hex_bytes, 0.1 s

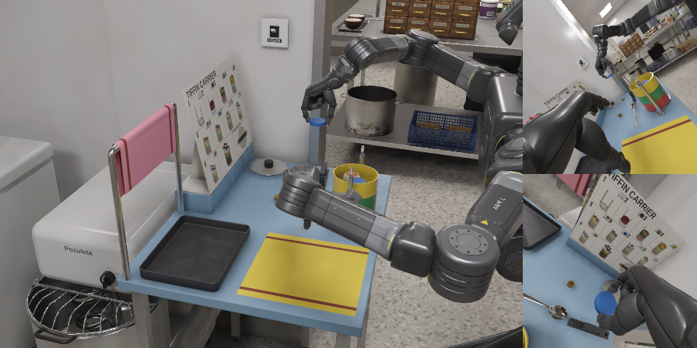R 159 578 1487, 0 100 0, -95 0 30, 25, tips 15 19 124, 15 73 125, 7 45 63, -10 42 56, -22 41 51. L 104 614 1082, 6 86 50, -10 50 -86, 96, tips 15 12 123, 21 -106 124, 4 -106 125, -13 -107 122, -28 -104 102. Base. Camera 1642, 0 45 89, 100 0 0

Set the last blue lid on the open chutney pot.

89C7578017FA808720E44800800800800800800800800800800800800800800800800800800800800800000800800800800800800800800800800800800800800800800800800
